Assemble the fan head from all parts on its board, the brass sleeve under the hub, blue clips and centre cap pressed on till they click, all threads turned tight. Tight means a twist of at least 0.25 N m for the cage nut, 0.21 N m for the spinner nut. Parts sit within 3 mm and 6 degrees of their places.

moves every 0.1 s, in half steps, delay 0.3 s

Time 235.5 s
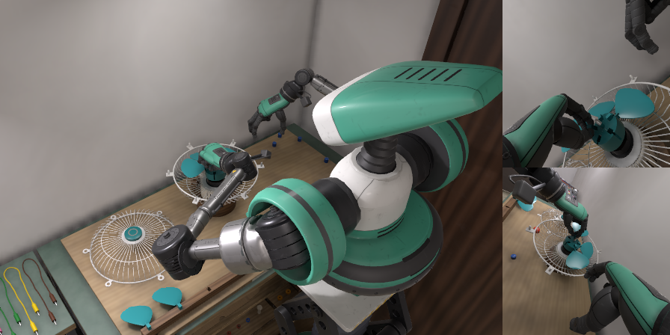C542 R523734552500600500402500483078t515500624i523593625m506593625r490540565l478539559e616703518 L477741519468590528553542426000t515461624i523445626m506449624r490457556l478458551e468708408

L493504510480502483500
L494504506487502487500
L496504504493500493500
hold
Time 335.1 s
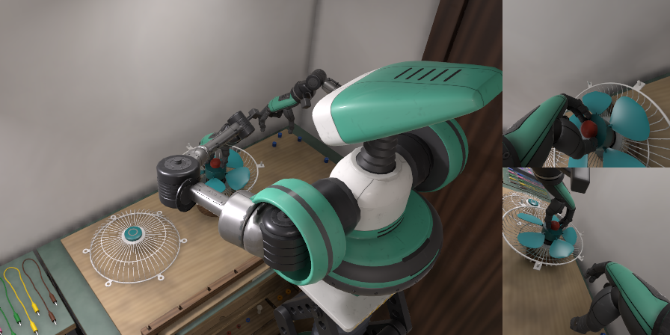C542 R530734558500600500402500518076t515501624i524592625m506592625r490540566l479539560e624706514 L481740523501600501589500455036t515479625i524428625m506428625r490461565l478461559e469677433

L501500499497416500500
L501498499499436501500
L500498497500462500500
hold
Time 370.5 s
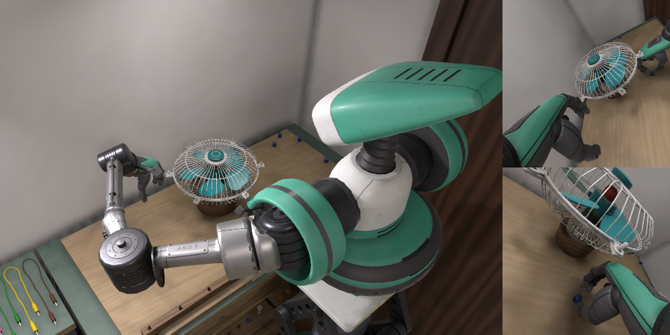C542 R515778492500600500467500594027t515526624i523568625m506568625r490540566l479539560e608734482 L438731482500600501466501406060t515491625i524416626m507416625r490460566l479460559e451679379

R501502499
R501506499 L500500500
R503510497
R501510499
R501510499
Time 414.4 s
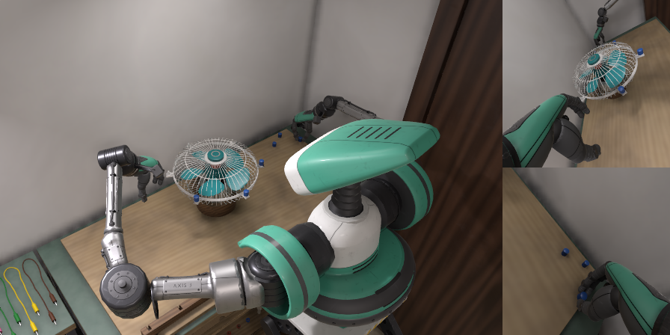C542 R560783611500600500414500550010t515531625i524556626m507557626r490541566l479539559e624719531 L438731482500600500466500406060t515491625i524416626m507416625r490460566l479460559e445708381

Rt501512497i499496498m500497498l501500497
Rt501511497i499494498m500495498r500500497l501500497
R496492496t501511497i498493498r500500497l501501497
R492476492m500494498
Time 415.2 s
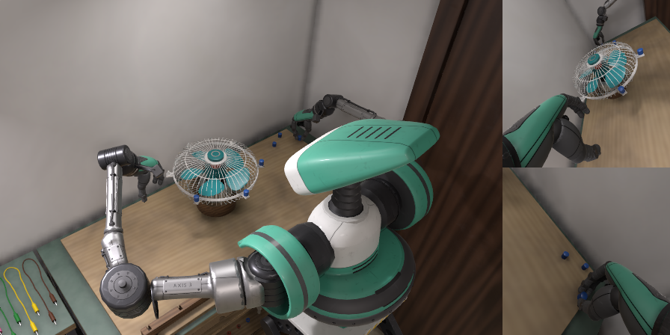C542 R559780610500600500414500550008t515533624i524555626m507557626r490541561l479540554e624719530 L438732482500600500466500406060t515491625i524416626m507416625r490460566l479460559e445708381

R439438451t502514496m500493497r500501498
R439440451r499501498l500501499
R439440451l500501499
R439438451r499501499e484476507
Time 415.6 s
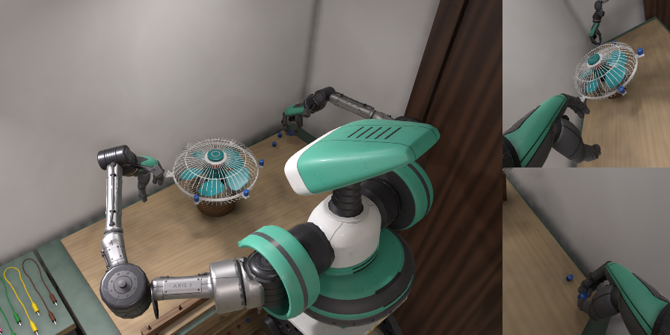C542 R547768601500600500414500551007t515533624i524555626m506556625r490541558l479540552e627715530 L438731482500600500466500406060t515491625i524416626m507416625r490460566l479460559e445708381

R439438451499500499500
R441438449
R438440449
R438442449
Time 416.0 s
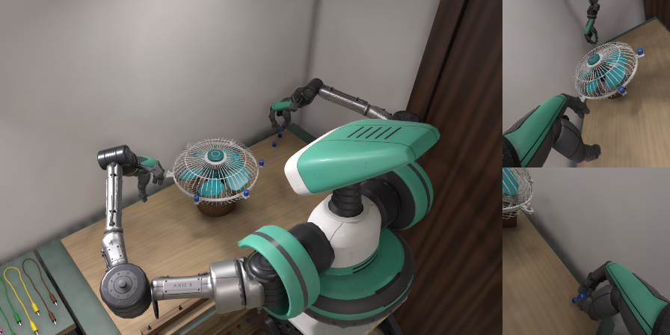C542 R534755590500600500414500551007t515533624i524555626m506556625r490542556l478541551e625711531 L438732482500600500466500406060t515491625i524416626m507416625r490460566l479460559e445708381

R435450446
R432460443500502500500
R428474442
R425486439e446486506
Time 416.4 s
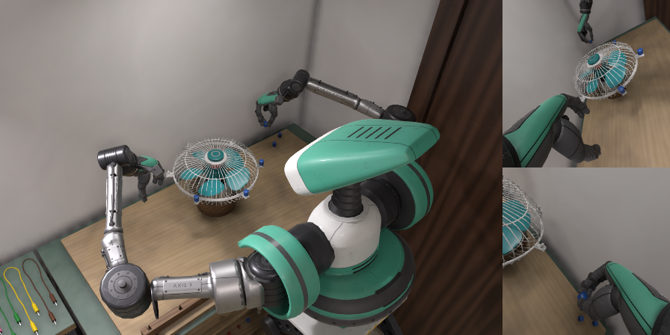C542 R520743580501600500414500552007t515533624i524555626m506556625r490542556l478541551e618707533 L438732482500600500466500406060t515491625i524416626m507416625r490460566l479460559e445708381

R425496439e449488503
R428500442
R441506452
R462512467
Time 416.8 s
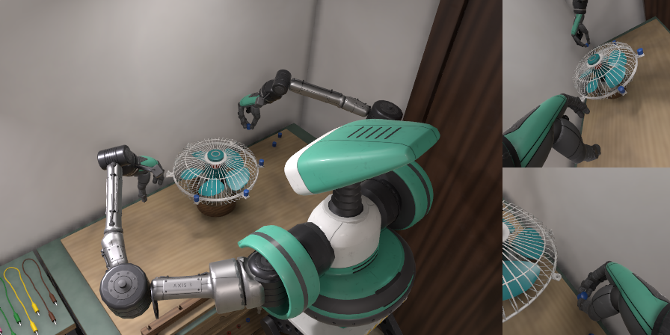C542 R505738567501600500415501552007t515533624i524555626m506556625r490542556l478541551e608705535 L438731482500600500466500406060t515491625i524416626m507416625r490460566l479460559e445708381

R480514483
hold
hold
hold
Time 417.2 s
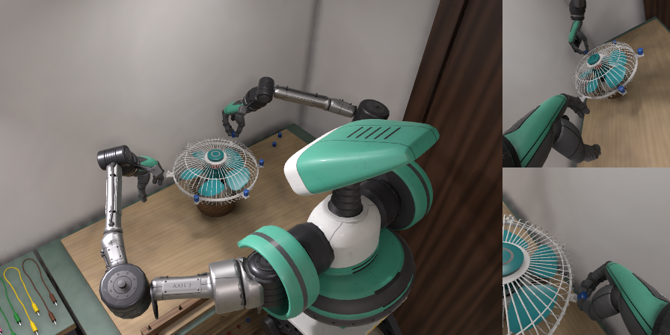C542 R493739558501600500415500552007t515533624i524555626m506556625r490542556l478541551e598704535 L438732482500600500466500406060t515491625i524416626m507416625r490460566l479460559e445708381

hold
R500502500
R500506500
R499510501
R499510501
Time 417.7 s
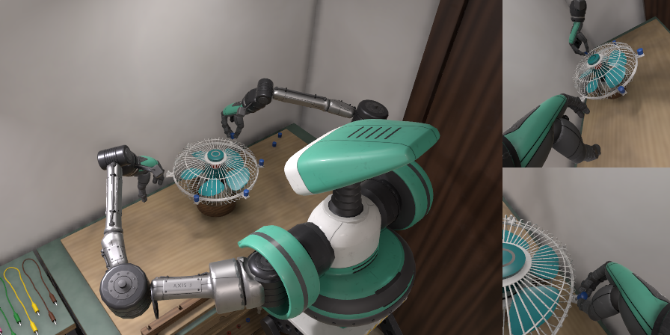C542 R493740558500600500415500552007t515533624i524555626m506556625r490542556l478541551e597705535 L438732482500600500466500406060t515491625i524416626m507416625r490460566l479460559e445708381

R500510500
R501510499
R500512500
R500512500
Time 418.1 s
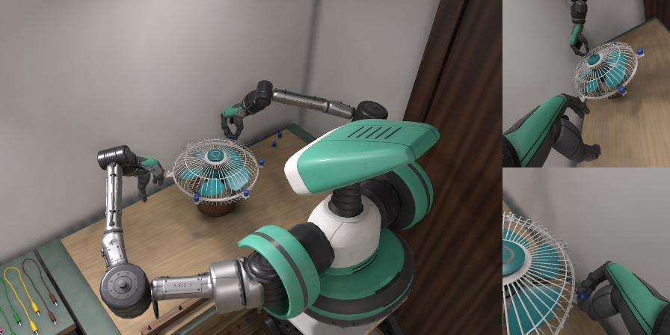C542 R493742558500600500415500552007t515533624i524555626m506556625r490542556l478541551e597705535 L438732482500600500466500406060t515491625i524416626m507416625r490460566l479460559e445708381

R500512500
R501510499
R500498500
R500498500
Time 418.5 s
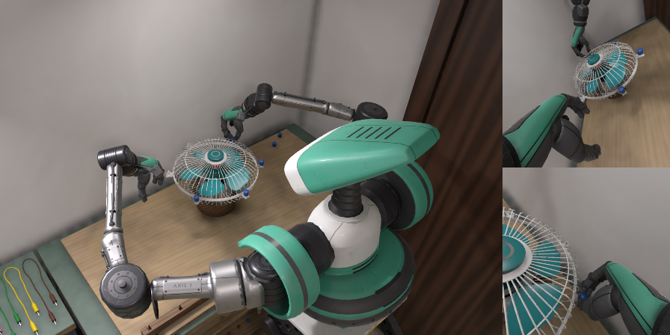C542 R493745558500600500415500552007t515533624i524555626m506556625r490542556l478541551e597706535 L438732482500600500466500406060t515491625i524416626m507416625r490460566l479460559e445708381

hold
hold
hold
hold
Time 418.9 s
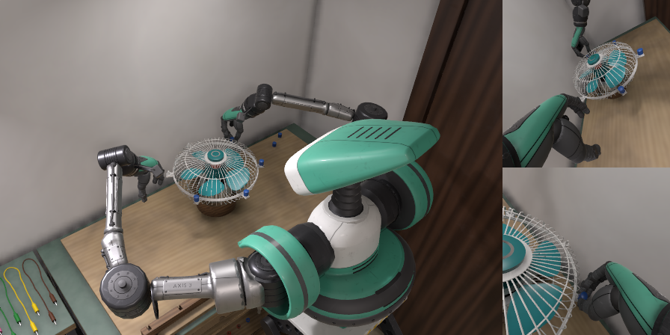C542 R493745558500600500415500552007t515533624i524555626m506556625r490542556l478541551e597707535 L438732482500600500466500406060t515491625i524416626m507416625r490460566l479460559e445708381

Rt502513496m500495498
Rt501506499i499497499m500498499
Rt500499500i500501500m500501500
R501498499t500499500
Rt500499500i500502500m500502500
Rt500498500i500502500m500502500
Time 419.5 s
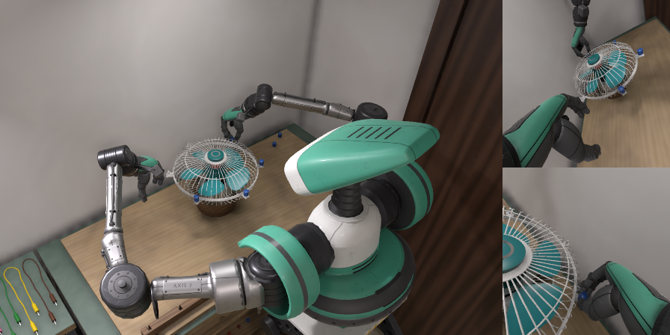C542 R493745558500600500415500552007t515533624i524555626m506556626r490542556l478541551e597707535 L438732482500600500466500406060t515491625i524416626m507416625r490460566l479460559e445708381

Rt500496500i500504500m500504500
Rt500491499i500512499m500511499r500499502l500500503
Rt501494500m500509500r500498506l500499503
Rt501498500m500506500r500500505l501498506
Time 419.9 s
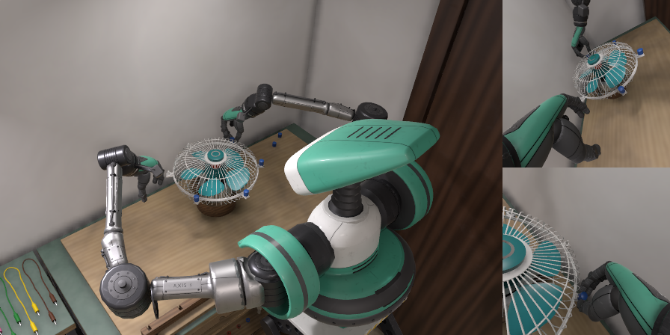C542 R493745558500600500415500552012t514531625i524557626m506559626r490542556l478541551e598707535 L438732482500600500466500406060t515491625i524416626m507416625r490460566l479460559e445708381

Ri500502500r500499503l500499504
Rr500500502l500500503
R500498500r500500502l500500502
Rr500500502
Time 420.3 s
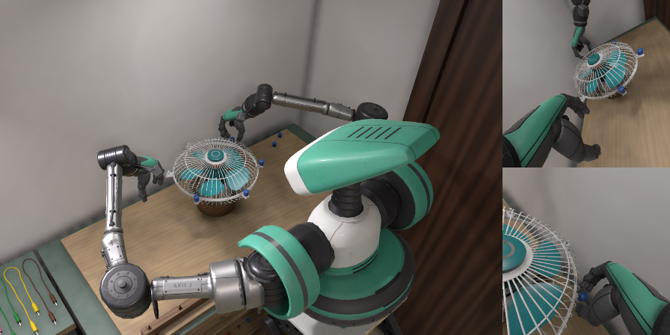C542 R493745558500600500415500552029t515524624i524568625m506568625r490541561l478540554e598707535 L438732482500600500466500406060t515491625i524416626m507416625r490460566l479460559e445708381

Rr500500502
R504488504r500500502l501500501
R510476513501502499500r500500502
R528476534504504499500
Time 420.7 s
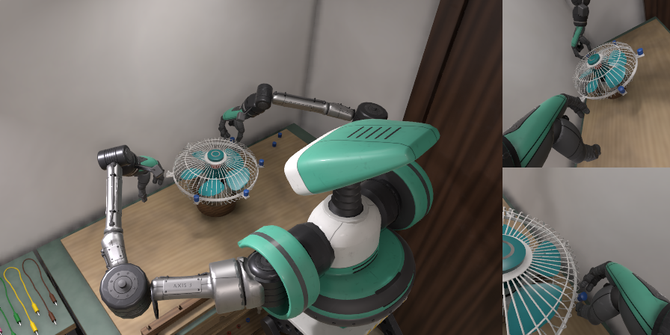C542 R493745558500600500415500552028t515525624i524568625m506568625r490541564l478540558e598707535 L438732482500600500466500406060t515491625i524416626m507416625r490460566l479460559e445708381

R550490561504504499500r500499501l500499501
R562500579506504497500
R567508583507506496500
R562522579507506496500e535502499
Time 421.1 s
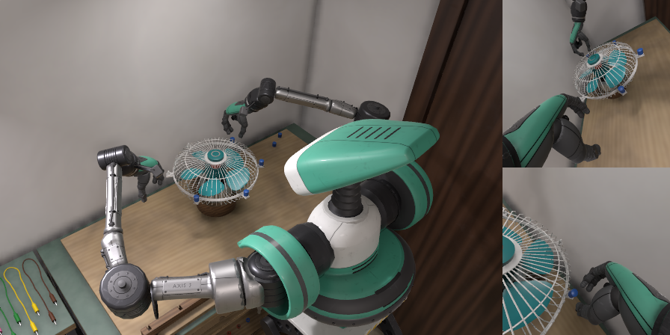C542 R497741563501600502416500554028t515525624i524568625m506568625r490541566l479540559e599705535 L438732481500600500466500406060t515491625i524416626m507416625r490460566l479460559e445708381

R558540575506506494500
R554552571507506496500
R554560568507506496500
R555564566506506497500
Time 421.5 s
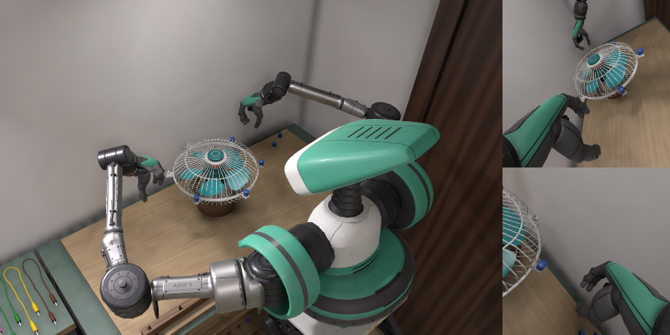C542 R511744581504600506418500557028t515525624i524568625m506568625r490540566l478539560e607706535 L438732482500600500466500406060t515491625i524416626m507416625r490460566l479460559e445708381

R554564568506506497500
R551564565507506496500
R551564565507506496500e501514499
R551564565506506494500
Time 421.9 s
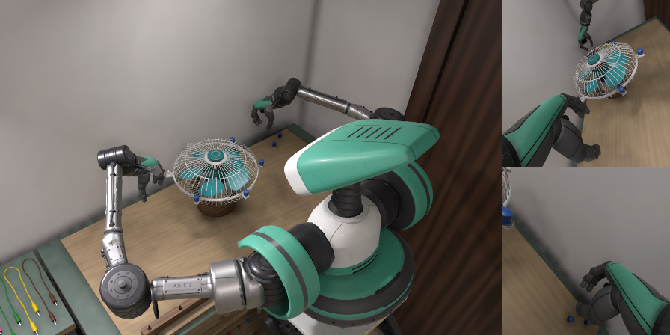C542 R523757595508599510420500561028t515525624i524568625m506568625r490540566l478539560e611710534 L438731482500600500466500406060t515491625i524416626m507416625r490460566l479460559e445708381

R550560564507506496500
R540550551506504497500
R528536537504502499500
R514518520
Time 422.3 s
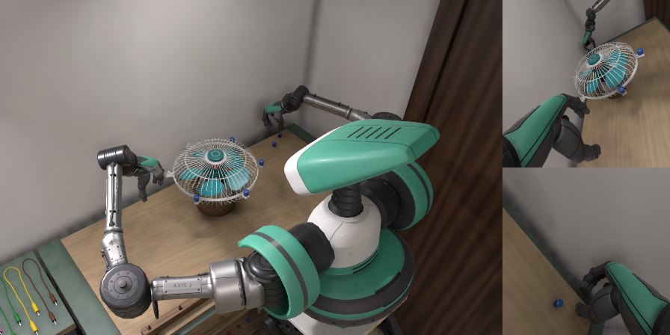C542 R534771610512598514423501564028t515525624i524568625m506568625r490540566l478539560e611714534 L438731482500600500466500406060t515491625i524416626m507416625r490460566l479460559e445708381

R506506506
hold
hold
R500500500
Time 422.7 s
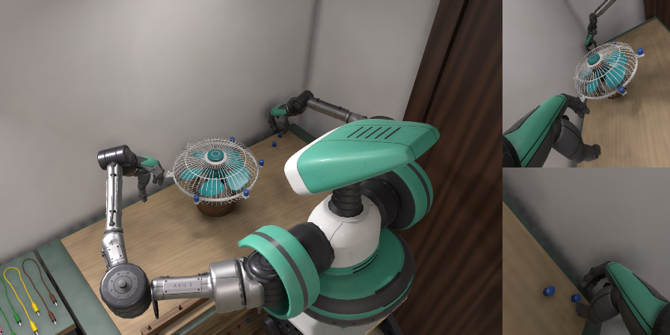C542 R539778617513598515424500565028t515525624i524568625m506568625r490540566l478539560e609718534 L438732482500600500466500406060t515491625i524416626m507416625r490460566l479460559e445708381

R501502499
R503506497
R503510497
R503510497
R501510499
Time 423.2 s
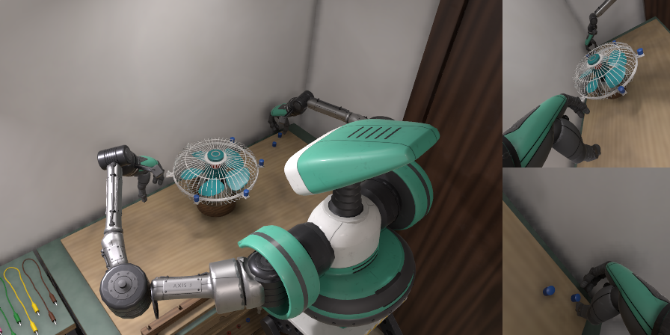C542 R539778616513598516424500565028t515525624i524568625m506568625r490540566l478539560e609718534 L438732482500600500466500406060t515491625i524416626m507416625r490460566l479460559e445708381

R501510501
R501510501
R501510501
R501512501
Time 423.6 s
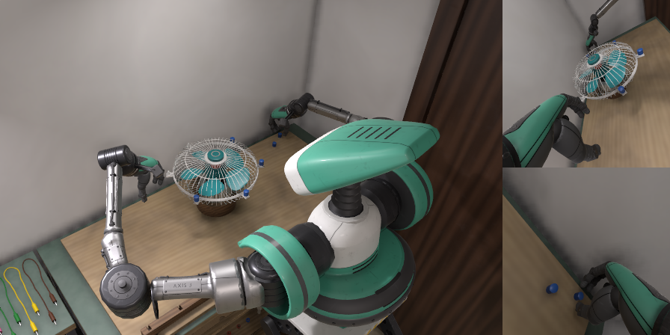C542 R540780616513598516424500565028t515525624i524568625m506568625r490540566l478539560e610719534 L438731482500600500466500406060t515491625i524416626m507416625r490460566l479460559e445708381

R503512503
R503510503
R501508501
R503508500
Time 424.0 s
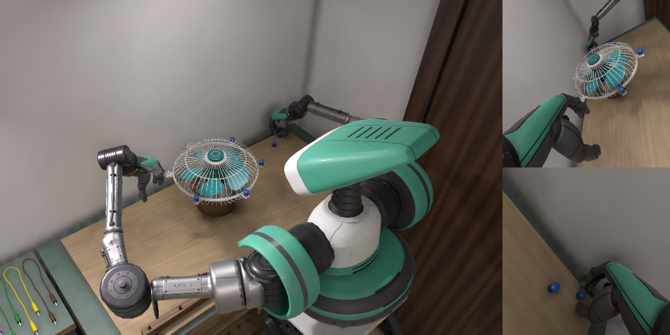C542 R540783616513598516424500565028t515525624i524568625m506568625r490540566l478539560e609720533 L438732482500600500466500406060t515491625i524416626m507416625r490460566l479460559e445708381

R501498499
hold
Ri500501500
R500500500
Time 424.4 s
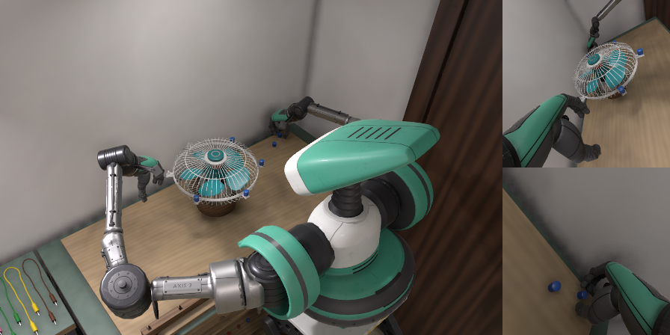C542 R540784617513598516424499565027t515525624i524567625m506568625r490540566l478539560e609720533 L438731481500600501466500406060t515491625i524416626m507416625r490460566l479460559e445708381

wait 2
R501498499t500505500i500496500m500495500
R501496496
Rt500505500i500496500m500495500
Rt500505500i500495500m500495500
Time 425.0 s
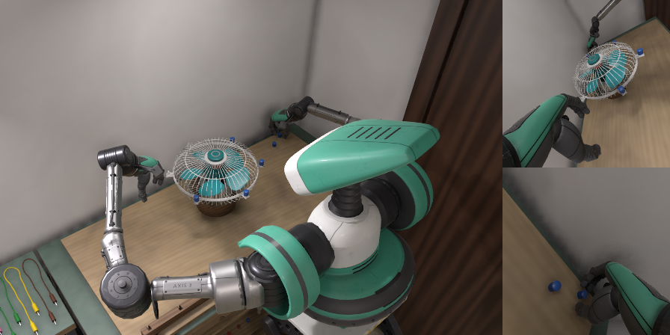C542 R540784617513598516424500565028t515525624i524569625m506568625r490540566l478539560e609720533 L438731482500600500466500406060t515491625i524416626m507416625r490460566l479460559e445708381

R500498500m500495500
Rt500504500i500495500m500495500
Rt499505500i500495500m500494500
Ri500495500m500494500
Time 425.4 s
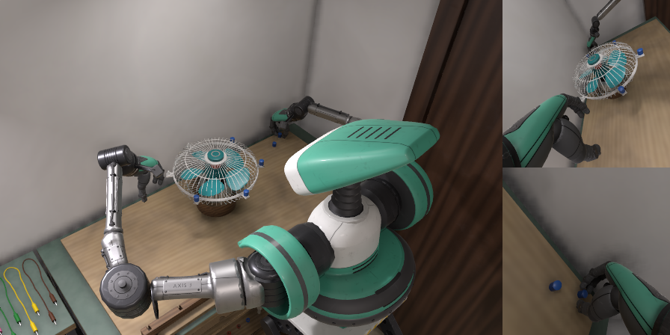C542 R541784616513598516424500565017t515531625i524564625m506562626r490540566l478539560e610720533 L438731482500600500466500406060t515491625i524416626m507416625r490460566l479460559e445708381

Rt500501499i500499500m500498499
Rt501507498i499498499m500497498r500500499l501501499
Rt502513495i499496498m499495496r500500497l501501497
Rt502517494i499494497m499493496
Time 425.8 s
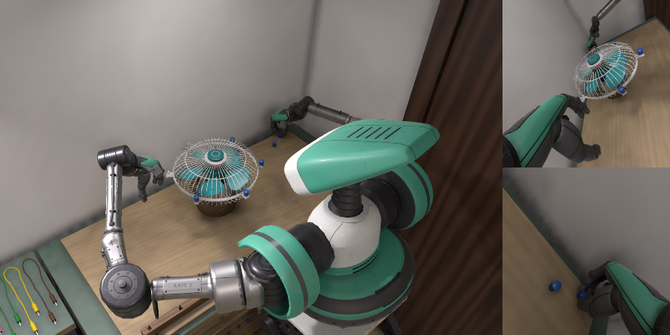C542 R540783616513598516424500565009t515534625i524559626m506557627r490540566l478539560e610720533 L438732482500600500466500406060t515491625i524416626m507416625r490460566l479460559e445708381

R500496500t501515495i499494498r500500497l501500497
R500482500t501511497m500495498r500500497l501500498
R500464500t500508498m500496499l500500498
R501442499r500500497l500500498
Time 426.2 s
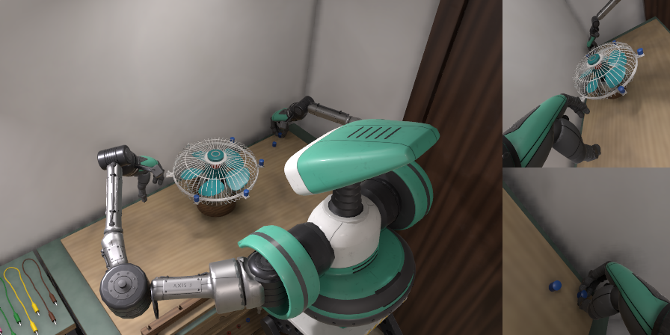C542 R541783616513598516424500565007t516536624i524559625m506556625r490540564l479540557e610720533 L438732482500600500466500406060t515491625i524416626m507416625r490460566l479460559e445708381

R501426499i499494498l500500498
R500418500t501510497i499495498r500501497l500501498
R499424499
R500440500r500501498l500501498
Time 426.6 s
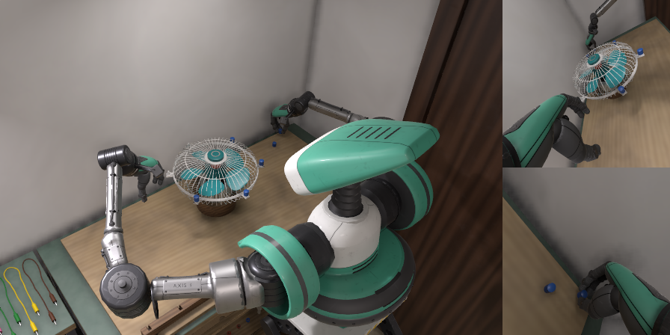C542 R540777616513598516424500565007t515535624i524559625m506556625r490540561l479540555e611718534 L438732482500600500466500406060t515491625i524416626m507416625r490460566l479460559e445708381

R500458500
R501480499
Rr500501499l500501499
hold
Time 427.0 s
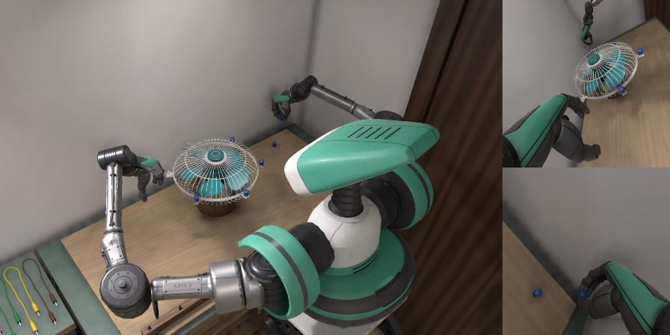C542 R540761616513598516424499565007t515536624i524559625m506556625r490541558l478541553e612713534 L438731482500600500466500406060t515491625i524416626m507416625r490460566l479460559e445708381

hold
Rr500501499 B500504500
B500514500
B500528500
R492494494501500499500 B500540500
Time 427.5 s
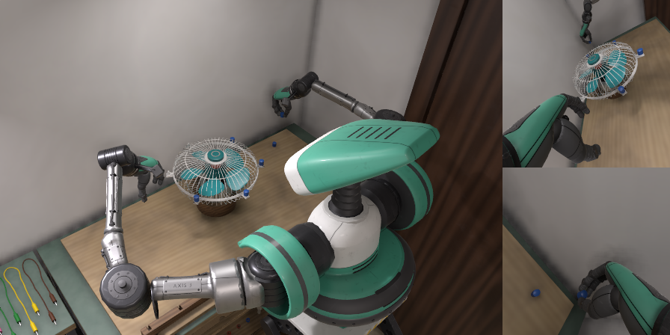C542 R541758616513598516424500565007t515536624i524559625m506556625r490542557l478542551e613712534 L438732482500600500466500406060t515491625i524416626m507416625r490460566l479460559e445708381

R490492493 B499548500
B499549501
B500543501
B500533500
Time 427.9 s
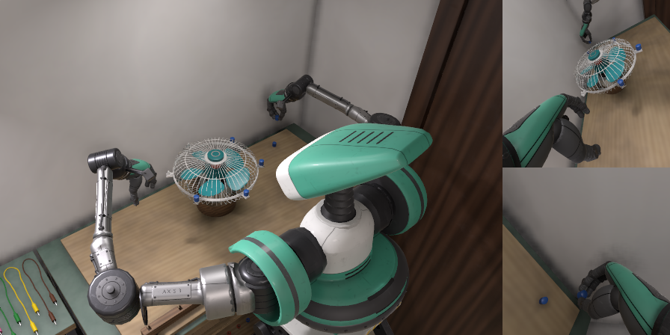C542 R533759610513598515424500565007t515536624i524559625m506556625r490542556l478542551e604712527 L431731476499600500466500406060t515491625i524416626m507416625r490460566l479460559e437708375

B500519499
hold
hold
hold
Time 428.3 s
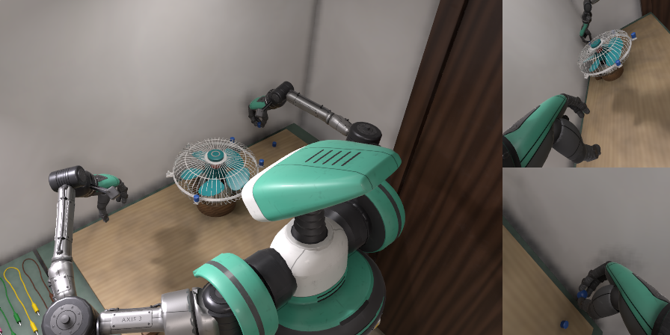C542 R517758597514598516424500565007t515536624i524559625m506556625r490542556l478542551e590712515 L415732462500600501466501406060t515491625i524416626m507416625r490460566l479460559e423708362

hold
hold
hold
hold
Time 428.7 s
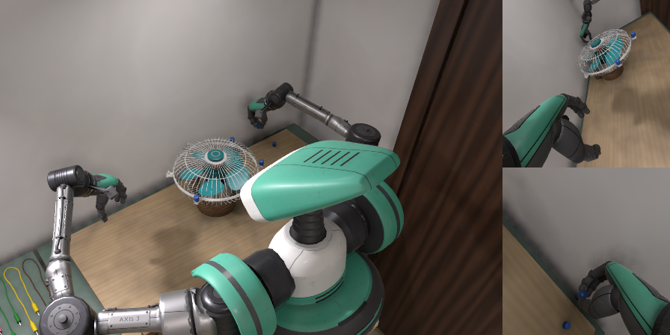C542 R518759597513598516424500565007t515536624i524559625m506556625r490542556l478542551e589712515 L415731462500600500466500406060t515491625i524416626m507416625r490460566l479460559e422708362

hold
hold
hold
R493488482500492500500
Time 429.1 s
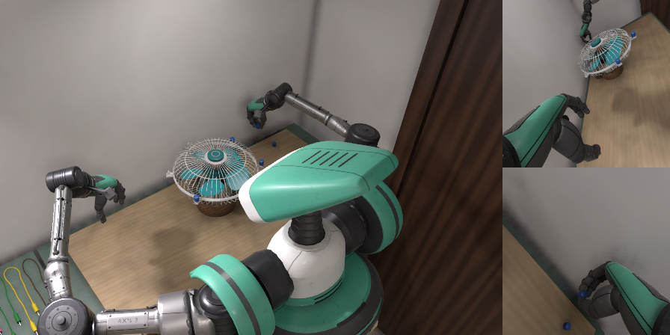C542 R517758596513598516424500565007t515536624i524559625m506556625r490542556l478542551e589712514 L414732462500600500466500406060t515491625i524416626m507416625r490460566l479460559e422708362

R486478460500484500500
R479466439500476500500
R473458425500468500500
R466452421500464500500t502511497i498493498m500495498r499501500
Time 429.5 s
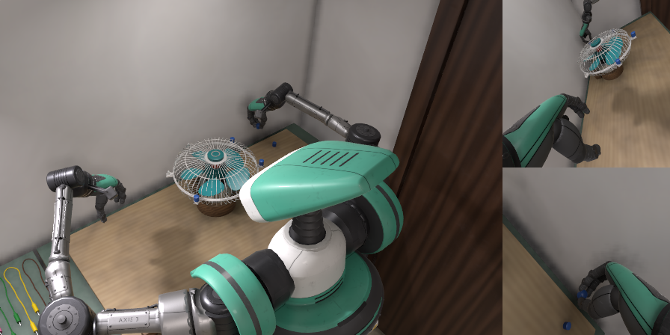C542 R517758595513598516423500563007t515536624i524559625m506556625r490542556l478542551e590712514 L415732462500600500466500406060t515491625i524416626m507416625r490460566l479460559e422708362

R460452424500464500500t502513496
R452452432499464499500t502514495i498492497m500494497
R446450441499464499500
R438450452500464500500t502511496i498493497m500495497e460482508
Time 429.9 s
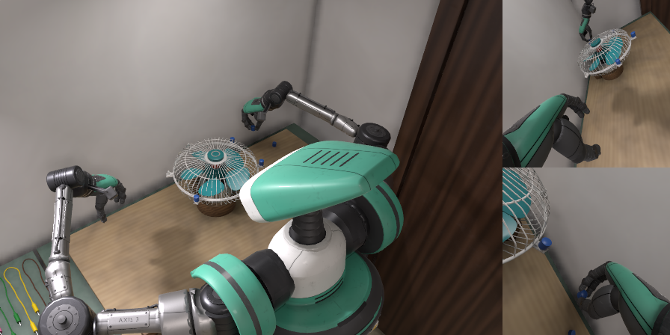C542 R511749581509598519411499545007t515536624i524559625m506556625r490543556l478542551e596710513 L415731462500600500466500406060t515491625i524416626m507416625r490460566l479460559e422708362

R431452459499464501500t501509497i499494498m500496498e449480508
R426452463499464501500
R425458465499464499500t501510497
R424466463500464500500
